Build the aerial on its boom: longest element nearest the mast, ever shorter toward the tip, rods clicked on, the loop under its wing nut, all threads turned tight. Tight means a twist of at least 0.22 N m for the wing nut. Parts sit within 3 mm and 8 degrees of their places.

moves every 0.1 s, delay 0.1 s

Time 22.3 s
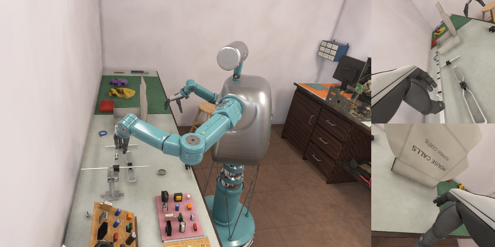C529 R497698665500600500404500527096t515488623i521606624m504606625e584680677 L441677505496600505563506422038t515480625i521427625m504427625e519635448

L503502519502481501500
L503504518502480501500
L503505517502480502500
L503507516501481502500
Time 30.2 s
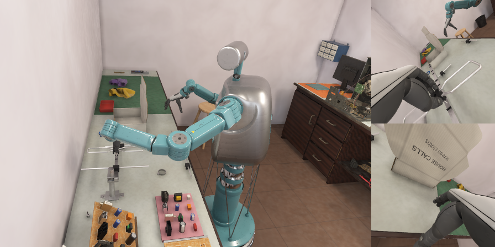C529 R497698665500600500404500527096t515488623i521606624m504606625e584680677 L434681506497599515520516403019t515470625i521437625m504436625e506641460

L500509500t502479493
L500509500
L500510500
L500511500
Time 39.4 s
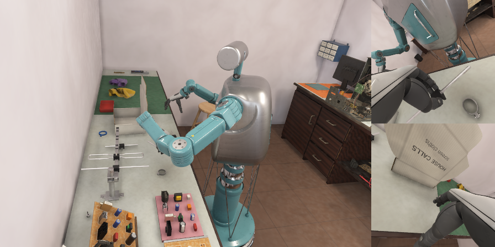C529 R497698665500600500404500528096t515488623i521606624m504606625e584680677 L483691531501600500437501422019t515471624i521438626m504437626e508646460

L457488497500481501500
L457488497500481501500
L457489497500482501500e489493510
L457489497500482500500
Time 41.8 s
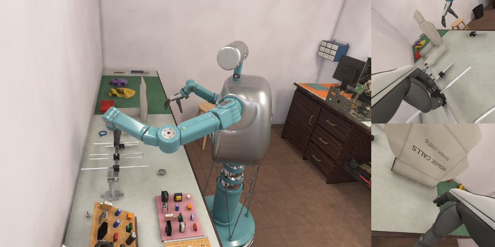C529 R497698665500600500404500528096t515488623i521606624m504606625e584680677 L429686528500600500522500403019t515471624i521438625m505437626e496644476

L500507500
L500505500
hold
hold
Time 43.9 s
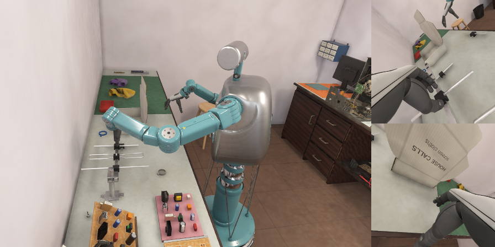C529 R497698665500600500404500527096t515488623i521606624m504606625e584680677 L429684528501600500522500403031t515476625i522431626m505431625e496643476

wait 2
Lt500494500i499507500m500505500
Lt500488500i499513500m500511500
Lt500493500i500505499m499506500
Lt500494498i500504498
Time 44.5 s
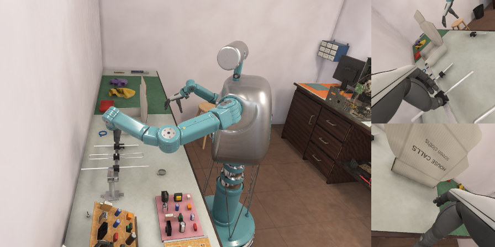C529 R497698665500600500404500527096t515488623i521606624m504606625e584680677 L429684528501600500522500403013t515468625i521440626m504439625e496643476

Lt500499500i500503500m500502500
Li500501500m500501500
Lt500496499i500503499m500502499
Lt500499500i500502500m500502500
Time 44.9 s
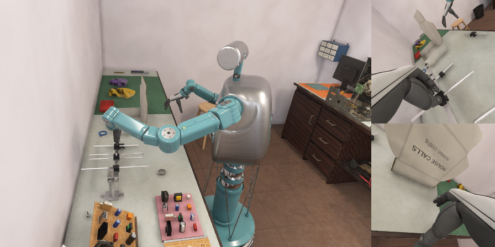C529 R497698665500600500404500527096t515488623i521606624m504606625e584680677 L429684528501600500522500403010t515466624i521442625m504440625e496643476

Lt500499500i500501500m500501500
Lt500495499i500503499m500501500
Lt500499500i500500501m500502500
Lt500499500i500501500m500501500
Lt500495499i500504499m500502500
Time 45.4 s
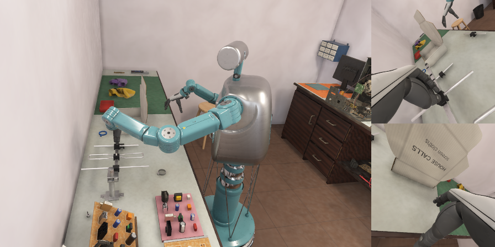C529 R497698665500600500404500527096t515488623i521606624m504606625e584680677 L429684528501600500522500403005t515463624i521444625m504443625e496643476

Lt500501500i500501500m501500500
L500502500t500497499i500502499m500501499
L500506500t500503501i500497501m500500501e500499498
L500508500m500500501
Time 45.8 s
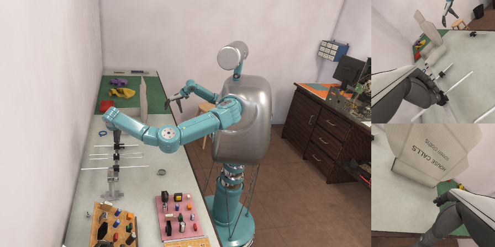C529 R497698665500600500404500527096t515488623i521606624m504606625e584680677 L430686528501600500522500402001t515461623i521446624m504443625e496643476

L499508499
L500509499
L500512499
L500516499i500498500
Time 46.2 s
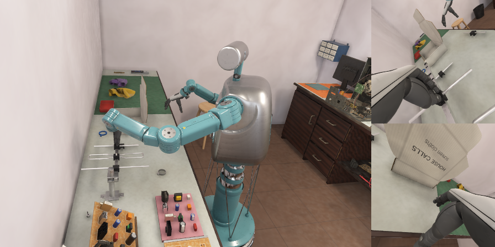C529 R497698665500600500404500528096t515488623i521606624m504606625e584680677 L429687528500600501522501403004t515463624i521445625m504444625e496643475

L500519499m499498501
L500520498i500497501
hold
Lt500500501i500497501
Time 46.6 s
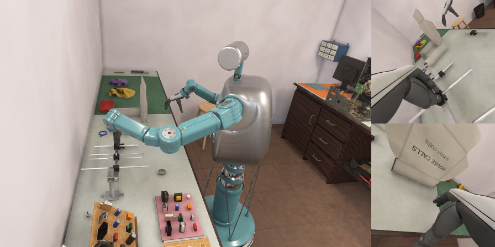C529 R497698665500600500404500527096t515488623i521606624m504606625e584680677 L429687528499600501522501403004t515463624i521445625m504444625e496644476

Lm500497501
Li501496502
L500519499t500504501i501493502m500494501
L500511499t500511501i500486502m500488501
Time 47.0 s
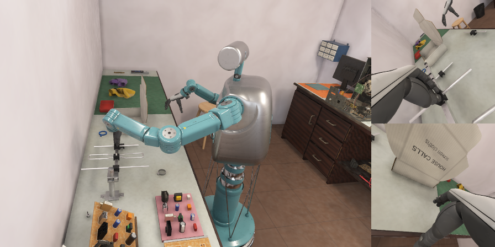C529 R497698665500600500404500527096t515488623i521606624m504606625e584680677 L429687528499600501523501403005t515463624i521444625m504442625e496644475

L500501499499500499500t500519500i500478500m500482500
L501490502499500501500t500520499i500472500m501478500
L503482510500500503500t500509499i500479500m501487500
L508487522500499506500t500501500i500499500m500499500
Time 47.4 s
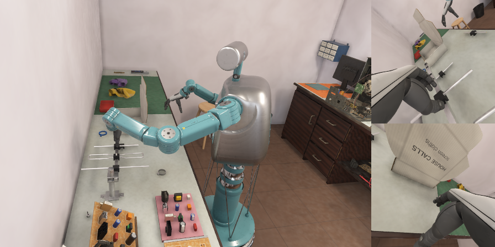C529 R497698665500600500404500528096t515488623i521606624m504606625e584680677 L430683530498600500522500403048t515482624i521419625m505421625e496643475

L511501535500498509500i500507500m500505500
L511513544500498510500t500498500i500508500
L510519546499499510500m500503500
L507522546499499510500e496511515
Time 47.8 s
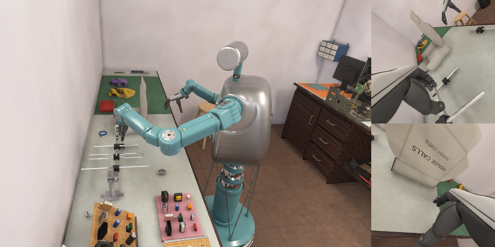C529 R497698665500600500404500528096t515488623i521606624m504606625e584680677 L434687546485599499525502403039t515480624i521426625m505426625e497646476

L503524545498499510500e494511521
L498525544497499510500e492512528
L493526542496499510500
L488525533496500510500
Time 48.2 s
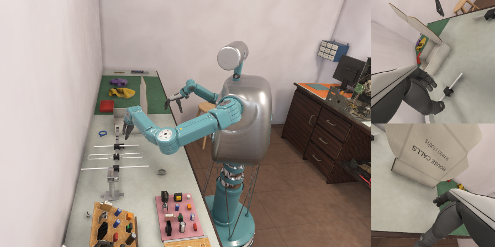C529 R497698665500600500404500528096t515488623i521606624m504606625e584680677 L433697565471595494526502403038t515480624i521427625m504427625e494651487

L485523522496500509500
L488519511497500506500
L493515504498500504500
L496510500
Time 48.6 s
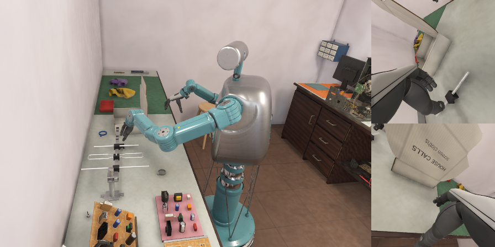C529 R497698665500600500404500527096t515488623i521606624m504606625e584680677 L428705571462592490526500403038t515480624i521427625m504427625e493655495

L498506499
hold
hold
hold
L500510500500499501500
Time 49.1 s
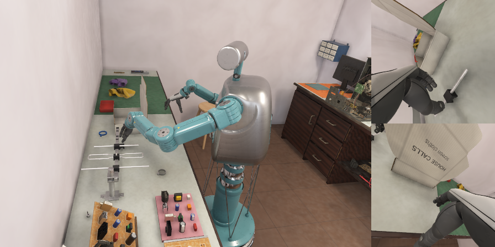C529 R497698665500600500404500527096t515488623i521606624m504606625e584680677 L427706571461592490526500403038t515480624i521427625m504427625e493656495

L500520499
L500522499500499500500
L499517499500499500500
L500514499
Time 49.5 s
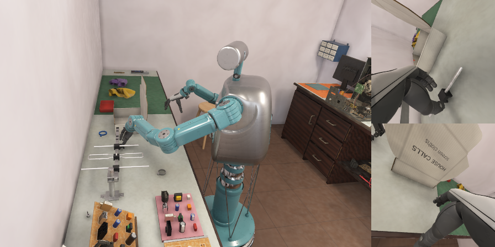C529 R497698665500600500404500528096t515488623i521606624m504606625e584680677 L427713571461591489527500404038t515480624i521427625m504427625e494659497

L500511499
L500508500
L500505501
L500503501
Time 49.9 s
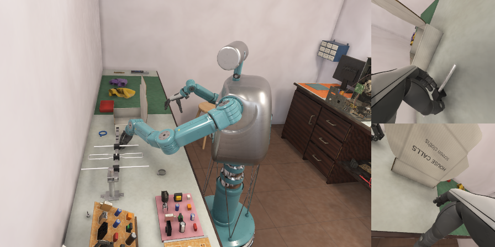C529 R497698665500600500404500528096t515488623i521606624m504606625e584680677 L427718570461591489527500404038t515480624i521427625m504427625e495660498

L500501500
hold
hold
Lt500496500i500504500m500504500
hold
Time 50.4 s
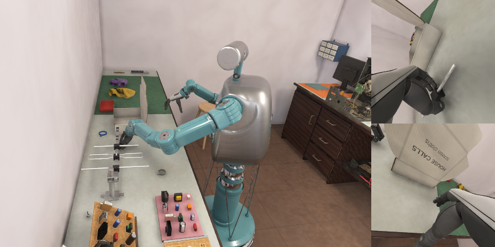C529 R497698665500600500404500527096t515488623i521606624m504606625e584680677 L427718571461591489527500404038t515480624i521427625m504427625e495661498

Lt500496500i500504500m500504500
Lt500496500i500504500m500504500
Lt500496500i500504500m500504500
Lt500496500i500504500m500504500
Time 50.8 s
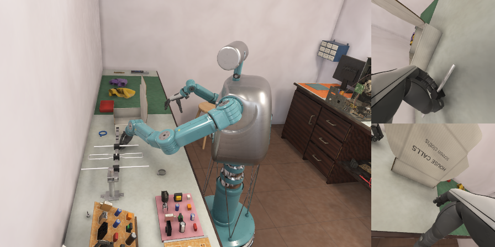C529 R497698665500600500404500528096t515488623i521606624m504606625e584680677 L427718571461591489527500404027t516475624i521433625m504432625e495661498

Lt500496500i500504500m500504500
Lt500495500i500504500m500504500
Lt500499500i500499500m499500500
Lt500492498i500503499m500501499
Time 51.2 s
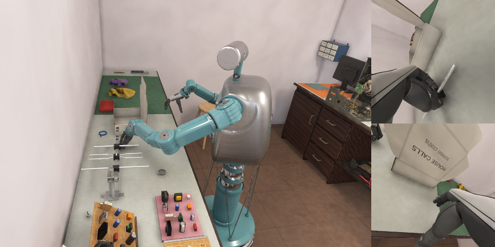C529 R497698665500600500404500527096t515488623i521606624m504606625e584680677 L427718571461591489527500404021t516472625i521436625m504436625e495660498

Lt501484495i500508497m500504498
Lt501481493i499512496m500506497
L503496499500499501500t501482494
L507488498i499513496m500508497
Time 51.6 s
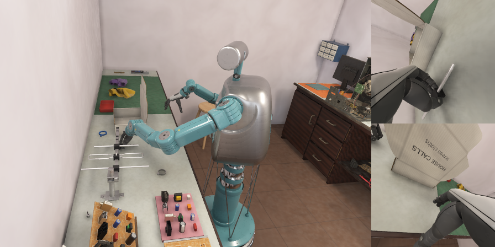C529 R497698665500600500404500528096t515488623i521606624m504606625e584680677 L427718570461591489528500404019t516469624i521436625m504436625e495661497

L516481496500497500500m501507498
L527477494499495499500
L536476492499494499500
L541475492499492500500
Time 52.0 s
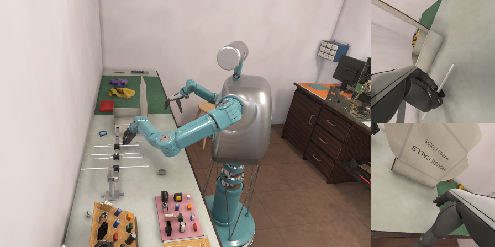C529 R497698665500600500404500527096t515488623i521606624m504606625e584680677 L436710568461591486533499405019t516470624i521436625m504436625e497660489

L541472492499491500500e505496480
L536466492499490500500
L521461493499492499500
L500457495500495499500
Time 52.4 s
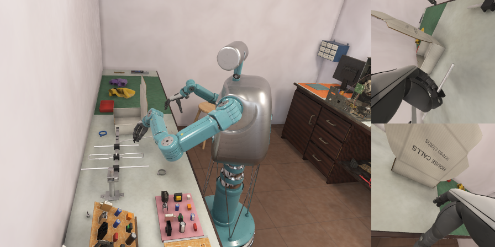C529 R497698665500600500404500527096t515488623i521606624m504606625e584680677 L451697565463591481544499410019t516470624i521436625m505436625e498657483

L480460494500499499500
L465466492500504499500
L458475487500508500500
L456483482500512501500
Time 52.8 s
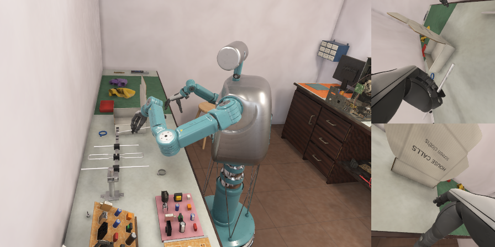C529 R497698665500600500404500528096t515488623i521606624m504606625e584680677 L442681562464591481543498410019t516470624i521436625m505436625e494649483

L461493478501514501500
L470503476501513500500
L481509479501510500500
L491512486501507501500
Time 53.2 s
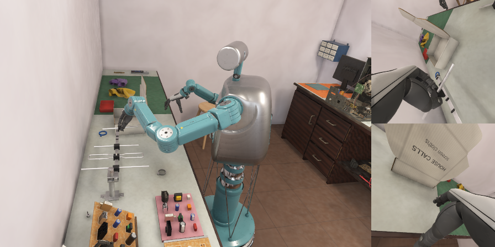C529 R497698665500600500404500527096t515488623i521606624m504606625e584680677 L427680553461591489526499403019t516470624i521436625m505436625e495647480

L497511493500504501500
L499508497
L499505499
L500502500
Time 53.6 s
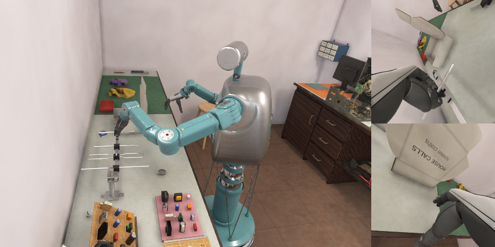C529 R497698665500600500404500528096t515488623i521606624m504606625e584680677 L425683550460591491521500402019t516470624i521436625m505436625e496648479

hold
hold
hold
L500504500500501500500
L501507500500502500500
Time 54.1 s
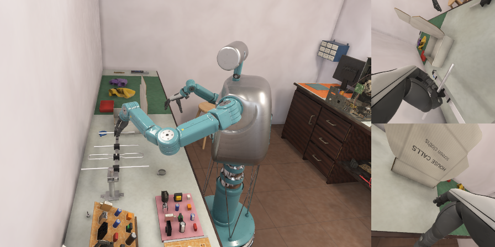C529 R497698665500600500404500528096t515488623i521606624m504606625e584680677 L425684550460591492521500402019t516470624i521436625m505436625e496648479

L501508500
L501508500500501500500
L500507501
L500506501
